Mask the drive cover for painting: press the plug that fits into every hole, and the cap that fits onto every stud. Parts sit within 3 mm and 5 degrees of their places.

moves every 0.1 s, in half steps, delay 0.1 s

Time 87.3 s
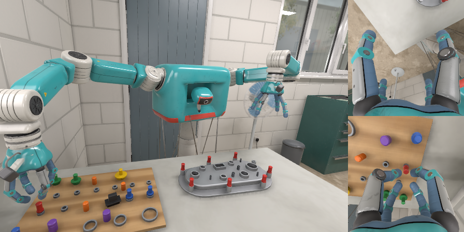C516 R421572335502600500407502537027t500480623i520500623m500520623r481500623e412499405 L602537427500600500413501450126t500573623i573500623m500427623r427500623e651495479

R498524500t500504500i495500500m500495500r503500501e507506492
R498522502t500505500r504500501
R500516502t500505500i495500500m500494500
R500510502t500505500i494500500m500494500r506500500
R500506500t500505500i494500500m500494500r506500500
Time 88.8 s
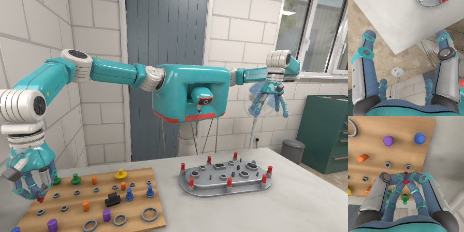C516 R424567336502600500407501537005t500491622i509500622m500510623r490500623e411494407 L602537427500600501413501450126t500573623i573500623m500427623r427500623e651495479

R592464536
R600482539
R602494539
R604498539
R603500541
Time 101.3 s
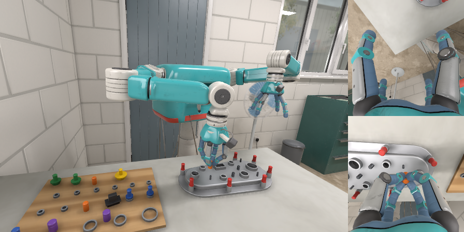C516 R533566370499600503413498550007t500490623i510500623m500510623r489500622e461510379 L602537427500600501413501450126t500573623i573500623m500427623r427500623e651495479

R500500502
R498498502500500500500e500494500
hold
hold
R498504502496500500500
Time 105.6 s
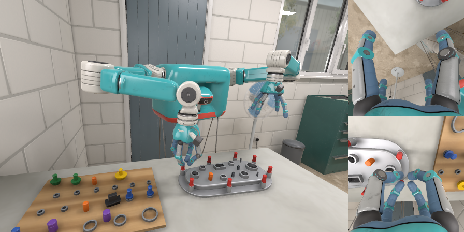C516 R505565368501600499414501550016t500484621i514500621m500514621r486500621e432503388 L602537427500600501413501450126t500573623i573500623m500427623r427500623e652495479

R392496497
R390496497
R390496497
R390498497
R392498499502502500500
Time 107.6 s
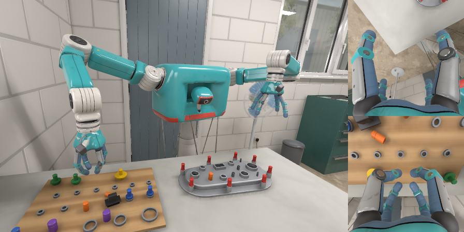C516 R441573365501600500414501551025t500481623i520500623m500519623r480500623e405484419 L602537427500600500413501450126t500573623i573500623m500427623r427500623e652495479

R502474498
R515468493
R531468486
R558476474
R581486461
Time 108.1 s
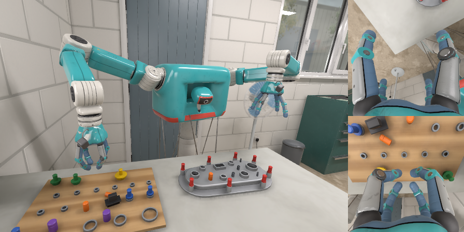C516 R445566362501600500414501551025t500481623i520500623m500519623r480500623e406485416 L602537427500600500413501450126t500573623i573500623m500427623r427500623e652495479

R593496456
R595502456e547544429
R581510463e548538437
R564516470500500500500
R537522484
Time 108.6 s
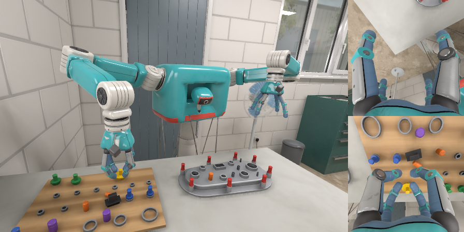C516 R469567352501600500414501551025t500481623i520500623m500519623r480500623e417497399 L602537427500600501413501450126t500573623i573500623m500427623r427500623e651495479

R515518493
R502510500
hold
R500498502
hold
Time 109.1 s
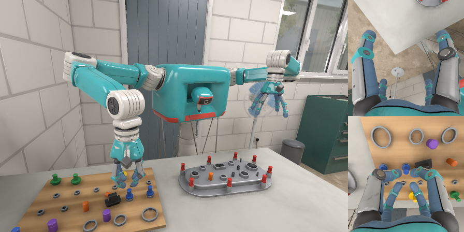C516 R473570350501600500414501551025t500481623i520500623m500519623r480500623e419499398 L602537427500600501413501450126t500573623i573500623m500427623r427500623e652495479

R500498502
R500506502
R498516502
R498522500
R498524500t500503500i496500500m500496500r504500500
R498522502t500504500r505500500
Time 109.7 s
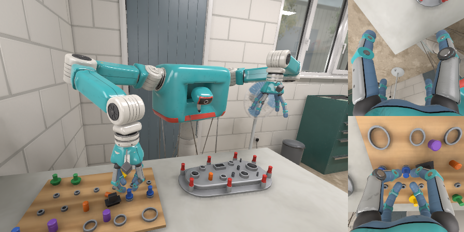C516 R472575350501600500414501551025t500481623i519500623m500519623r481500623e420501397 L602537427500600501413501450126t500573623i573500623m500427623r427500623e652495479

R500516502t500504500i495500500m500495500r505500500
R500510502t500504500i495500500m500495500r505500500
R498506502t500504500i495500500m500495500r505500500
Rt500504500i495500500m500495500r505500500
Rt500504500i495500500m500495500r506500500
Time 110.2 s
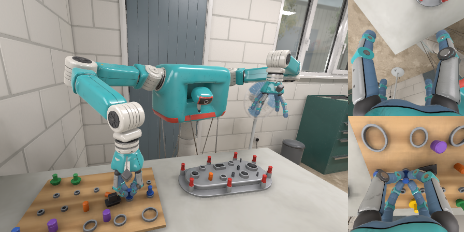C516 R472579350501600500414501551011t500487623i512500623m500512623r488500624e420502397 L602537427500600501413501450126t500573623i573500623m500427623r427500623e651495479

Rt500504500i495500500m500495500r506500500
R500496500t500503499i494500497m500494497r507500497
R500486500t500511493i482500489m500482488r518500488
R502472502t500519487i472500479m500472479r528500478
R508450505t500520485i471500476m500471476r530500475
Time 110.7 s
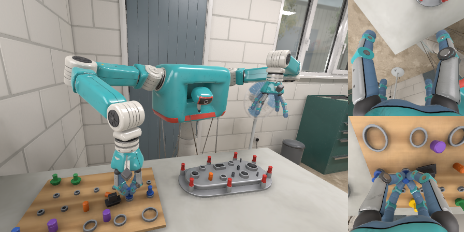C516 R473576350501600500414501551006t500490622i510500623m500509623r490500623e420501397 L602537427500600501413501450126t500573623i573500623m500427623r427500623e651495479

R517432511t500519486i471500477m500472477r529500476
R537432523t500519487m500472478r529500477
R560444534i472500478
R579464545502502500500
R589480552e538506471
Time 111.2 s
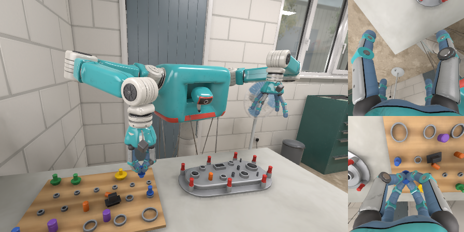C516 R485562357501600500414501552005t500490622i509500622m500509622r491500623e422498395 L602537427500600501413501450126t500573623i573500623m500427623r427500623e652495479

R593490554e546506467
R595496554
R595498554502500500500
R595498553
R593498554
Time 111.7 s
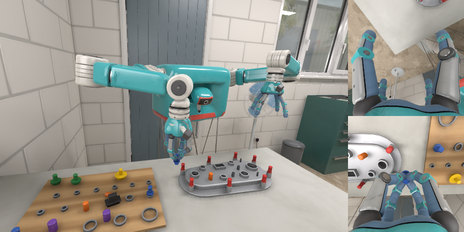C516 R510561372500600501414499552005t500490622i509500622m500509622r491500623e438502385 L602537427500600501413501450126t500573623i573500623m500427623r427500623e651495479

R589500554
R577506545
R562510536502500498500
R536514525
R517514513
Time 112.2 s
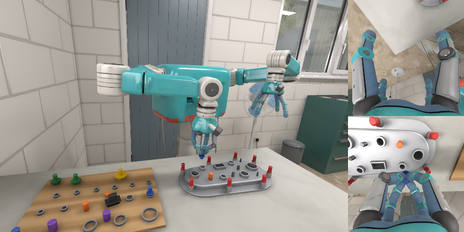C516 R528563383500600502414499552005t500490622i509500622m500509622r491500623e454506380 L602537427500600501413501450126t500573623i573500623m500427623r427500623e651495479

R506508504500500500500
hold
hold
hold
R498506504498500500500
R498516504498500502500
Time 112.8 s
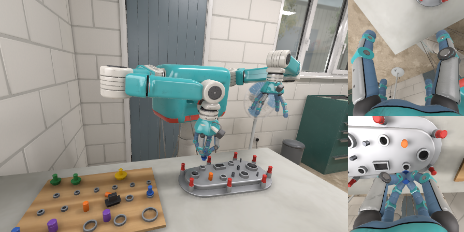C516 R529565384500600502414499552005t500490622i509500622m500509622r491500623e455508380 L602537427500600501413501450126t500573623i573500623m500427623r427500623e651495479

R498522504498500502500
R498520504498500502500
R498516504
R498512502
R500510502
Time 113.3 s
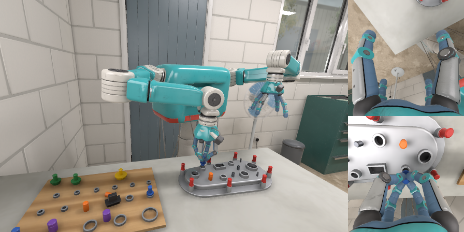C516 R528570384499600501414499552005t500490622i509500622m500509622r491500623e456510380 L602537427500600501413501450126t500573623i573500623m500427623r427500623e651495479

R500508502
R500510502
R498512502
R496516502
R494520502500500502500
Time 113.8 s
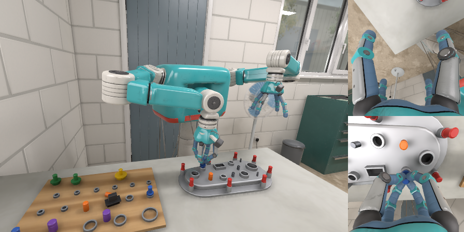C516 R529573384500600500414499552005t500490622i509500622m500509622r491500623e456512380 L602536427500600500413501450126t500573623i573500623m500427623r427500623e651495479

R494524502
R494528504
hold
hold
R494514502t500514491i478500485m500478485r523500484e502500500
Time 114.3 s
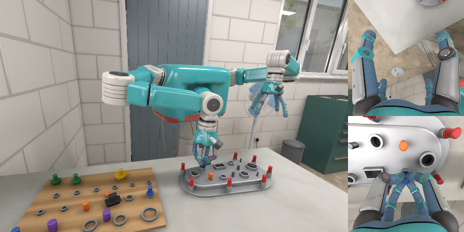C516 R529574384500600500414500552005t500490622i509500622m500509622r491500622e456512380 L602537428500600500413501450126t500573623i573500623m500427623r427500623e651495479

R496508502t500505498i492500496m500492496r509500496
R496504502t500499500i501500500m500501500r499500500
R498500502t500498500i502500500m500502500r498500500
R498500502t500497500i503500500m500503500r497500500
R498498502t500496500i504500500m500504500r497500500
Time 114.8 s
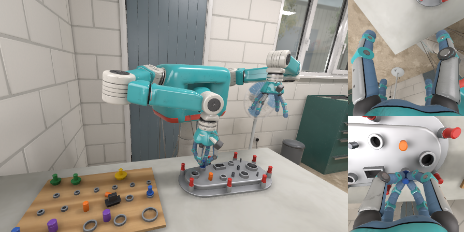C516 R529574384499600501415498552011t500488622i512500623m500512623r488500623e457511380 L602537427500600501413501450126t500573623i573500623m500427623r427500623e652495479

R498496502t500490500i510500500m500510500r490500500
R498492502i508500501
R500486500t500495501r493500500
R500480500m500503501
R496472500
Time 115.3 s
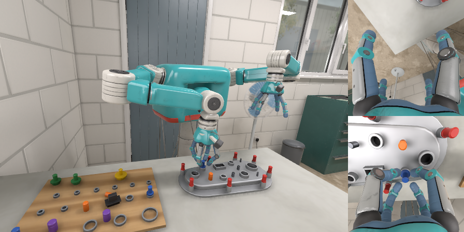C516 R528572384499600501415498552029t500479623i520500623m500521623r479500623e456510380 L602537427500600501413501450126t500573623i573500623m500427623r427500623e652495479

R488466495i499500500r501500500
R471470486500496500500t500505498i492500497m500494497r507500497
R452476475500490500500t500501500i499500500m500499500r501500500
R436484468500482498500i501500500
R426490461500476498500
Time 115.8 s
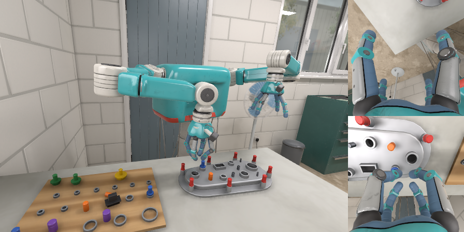C516 R519565379499600500411499545025t500481623i518500623m500519623r481500622e447505382 L602537427500600501413501450126t500573623i573500623m500427623r427500623e651495479

R423496459500470500500
R423496459500466500500
R424496461500464500500
R425498459500464500500t500496500i504500500m500504500r496500500
R423498459500464500500
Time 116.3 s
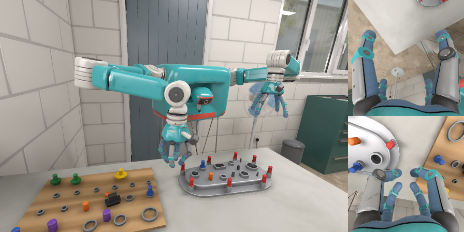C516 R499565367500600500401500516028t500479623i520500623m500521623r480500623e430501389 L602537427500600501413501450126t500573623i573500623m500427623r427500623e652495479

R423498459500464500500
R424496461500464500500
R424496461500464500500
R423500459500466500500
R425502459500466500500
